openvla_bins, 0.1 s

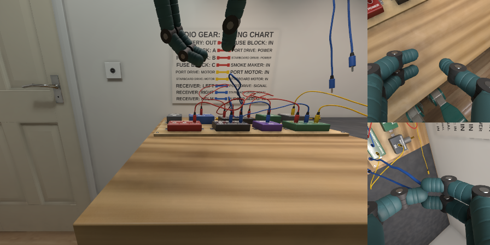R 421 -386 328, 20 68 70, 20 -73 65, 0, tips 0 -10 129, 12 0 130, -12 -2 129. L 39 -107 173, 47 73 50, 79 -8 -61, 26, tips 0 22 146, 12 -21 147, -12 -21 147. Base. Head 0 13. Camera 124, 0 -98 -22

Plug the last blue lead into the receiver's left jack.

128 128 128 128 128 128 1 128 128 128 128 128 128 128 128 128 128 128 128 128 128 128 53 128 128 128 128 128 128 128 128 128 128 128 128 128 128
